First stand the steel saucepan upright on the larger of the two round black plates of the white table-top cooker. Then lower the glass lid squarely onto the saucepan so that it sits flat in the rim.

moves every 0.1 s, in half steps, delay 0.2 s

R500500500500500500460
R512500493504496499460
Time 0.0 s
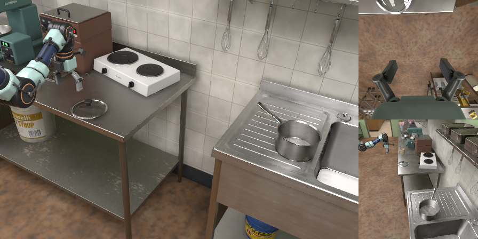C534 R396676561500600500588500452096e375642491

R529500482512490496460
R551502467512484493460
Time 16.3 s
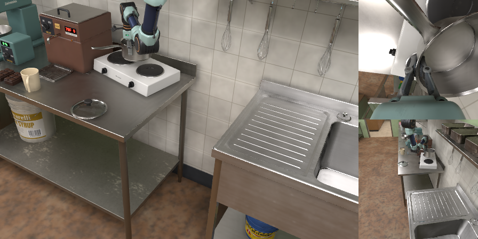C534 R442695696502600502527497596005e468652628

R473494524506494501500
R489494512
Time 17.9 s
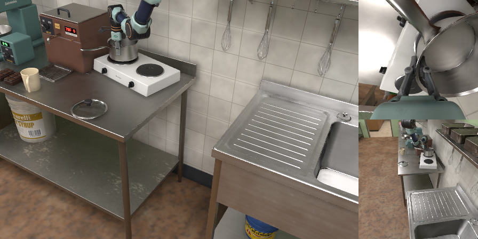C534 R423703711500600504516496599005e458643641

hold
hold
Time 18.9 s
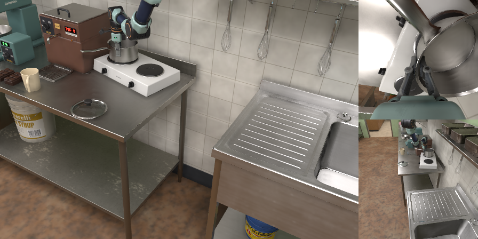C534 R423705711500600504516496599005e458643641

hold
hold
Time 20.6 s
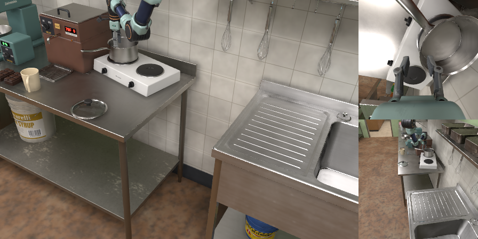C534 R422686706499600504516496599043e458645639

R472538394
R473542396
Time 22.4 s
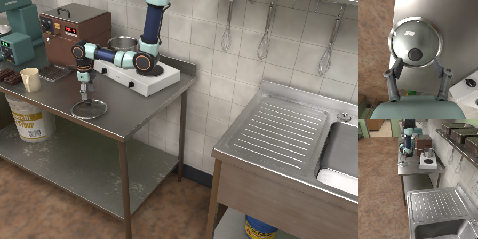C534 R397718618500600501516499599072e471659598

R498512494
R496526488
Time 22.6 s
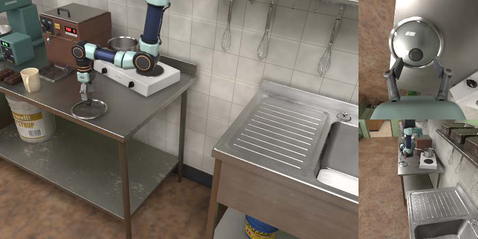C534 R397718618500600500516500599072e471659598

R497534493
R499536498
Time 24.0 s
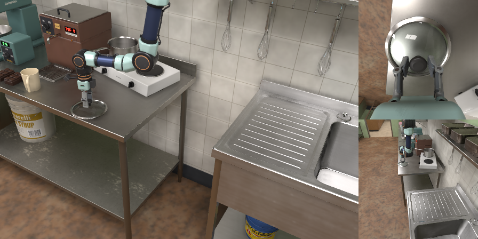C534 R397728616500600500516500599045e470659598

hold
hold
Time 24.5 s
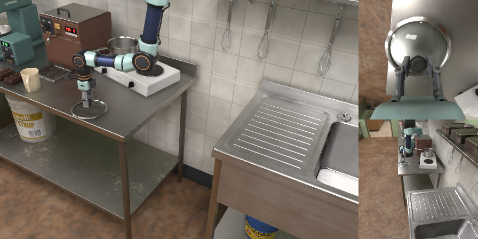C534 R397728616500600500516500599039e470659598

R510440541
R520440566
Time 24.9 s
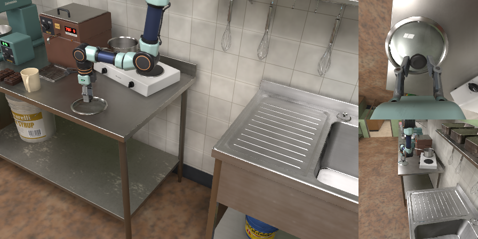C534 R398720620499600500516500599041e471659598

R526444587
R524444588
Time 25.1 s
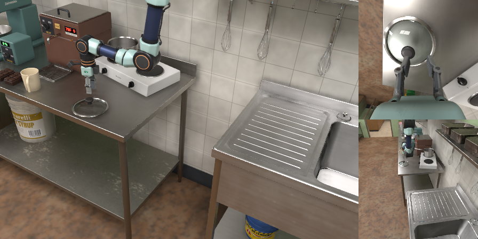C534 R400715626499600500516500599040e472659599

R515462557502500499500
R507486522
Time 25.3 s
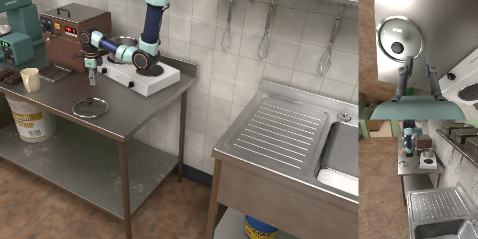C534 R403709636499600500516500599026e470659601

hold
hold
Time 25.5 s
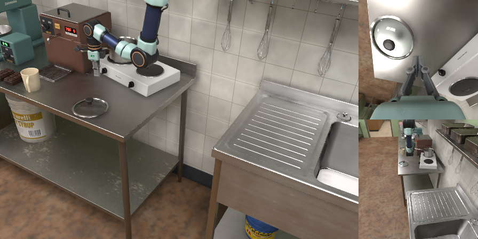C534 R405703645499600500516500599000e469659604

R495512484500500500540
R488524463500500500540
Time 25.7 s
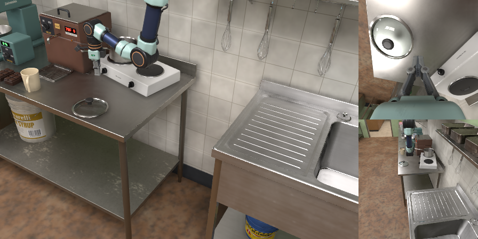C534 R406703645499600500516500599000e469659604

R486532447500500500540
R482536443500500500540
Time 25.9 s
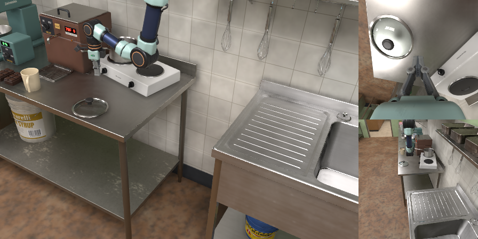C534 R405704644499600500516500599000e469659603

R483538440500500500540
R481538438500500500540
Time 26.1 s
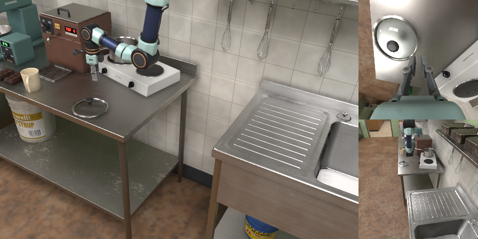C534 R404706640499600500516500599012e470659601

R481540438
R482542443
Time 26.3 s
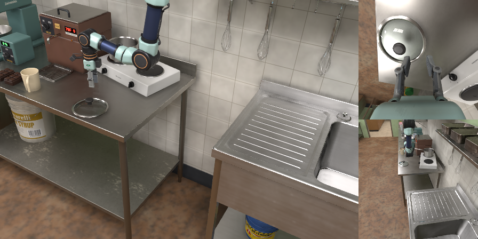C534 R401711632500600501516499599046e471659600

R489548460
R495552481
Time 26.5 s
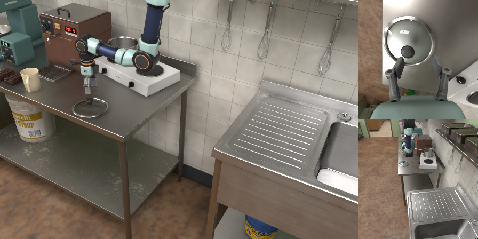C534 R399716625500600501515499599072e471659599

R499544496
R499534498498500501500
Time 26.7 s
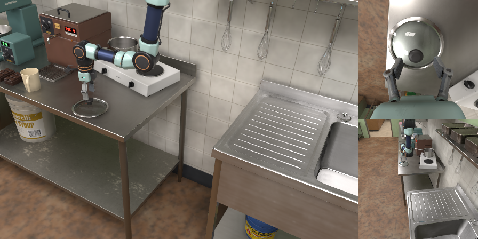C534 R398720621500600501516499599072e471659598

R500518500
hold
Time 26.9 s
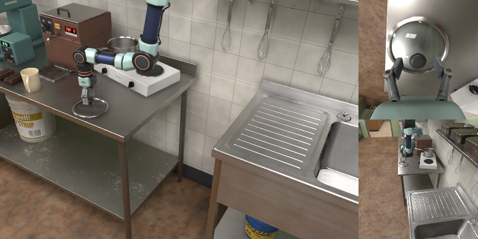C534 R398726619500600501516499599072e470659598

hold
R498500501500500500460
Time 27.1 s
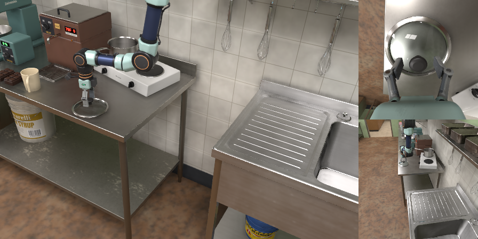C534 R397729619500600500516500599072e470659598

R500500500500500500460
R500500500500500500460
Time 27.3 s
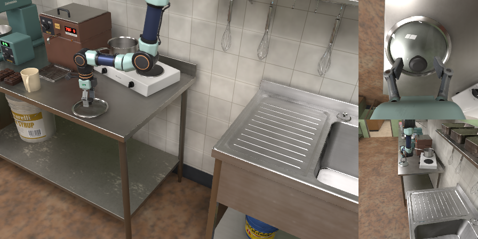C534 R398729619500600500516500599072e470659598

R500500500500500500460
R498500501500500500460
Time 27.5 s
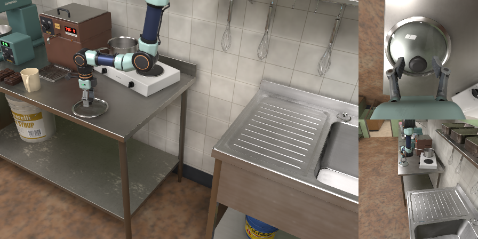C534 R397729619500600500516500599065e470659598

R500500500500500500490
R500500500500500500490
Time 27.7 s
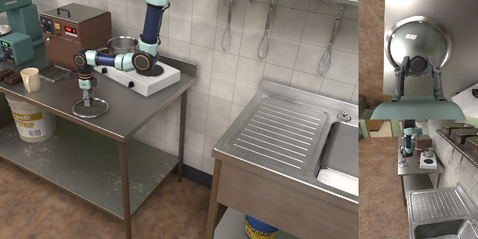C534 R398729619500600500516500599039e470659598

R500500500500500500490
hold
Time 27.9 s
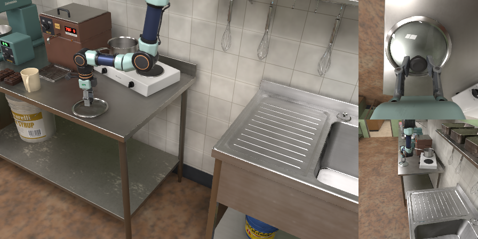C534 R398729619500600500516500599039e470659598

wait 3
R501478504
R504454512
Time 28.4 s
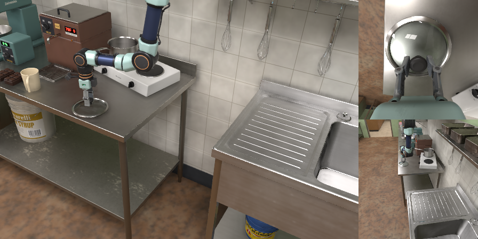C534 R398729619500600500516500599039e470659598

R510440538
R517438563
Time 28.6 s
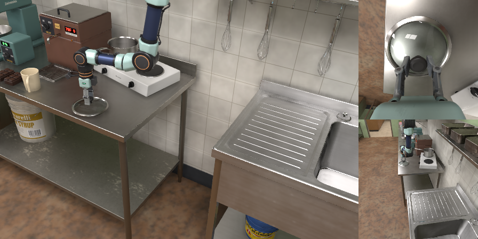C534 R398725620500600500515500599039e470659598

R521440578
R525440582
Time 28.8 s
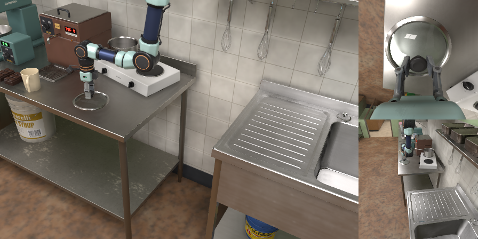C534 R399721623500600500515500599039e471659598

R526440587
R523440587
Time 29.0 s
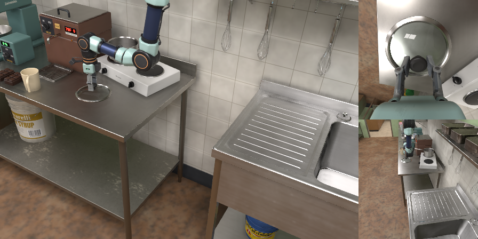C534 R402713633500600499515501599039e471659600

R523442584503500500500
R525442585505500503500
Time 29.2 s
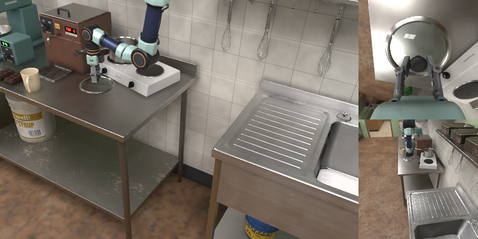C534 R404708641499600499515501599039e470659602

R526440587507500505500
R523440587508500507500
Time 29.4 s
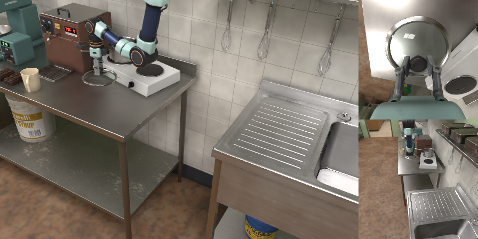C534 R406702650499600500515500599039e468658605

R522442585509500505500
R524444588508502504500
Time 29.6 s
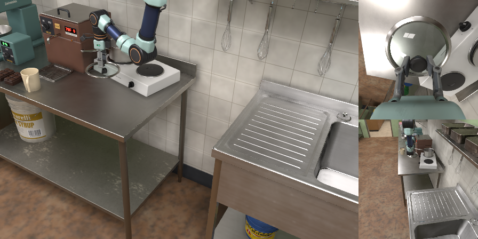C534 R410695659497600502515499599039e466657609

R526450590510502502500
R527454594510500502500
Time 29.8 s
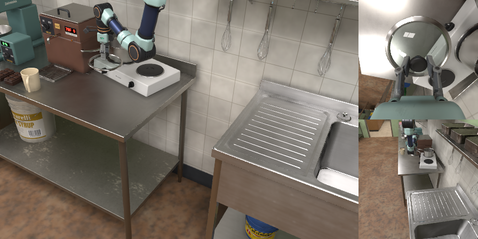C534 R413687670494600506515495599039e465656613

R528462593
R529468597503500498500
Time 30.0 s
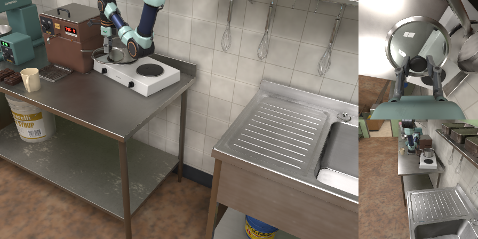C534 R415684678493599508516493598039e463655618

R529478600498500494500
R529486600495500494500
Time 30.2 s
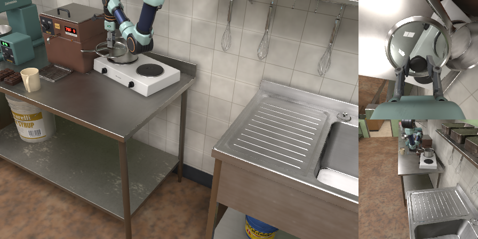C534 R419679691492599510516492598039e462652624

R530492602495500494500
R530496599495500494500
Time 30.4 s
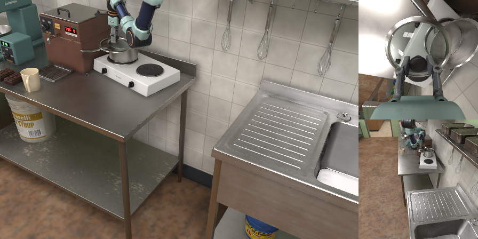C534 R422677702495600508515493599039e460648633

R529498597495500497500
R527498591495500497500
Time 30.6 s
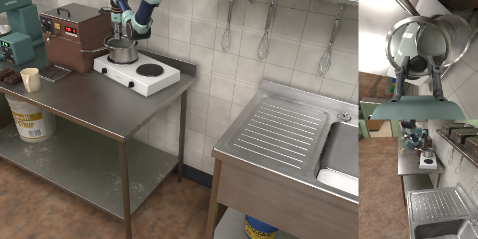C534 R425677712497600505515495599039e459643642

R521498571496500498500
R513496548499500498500
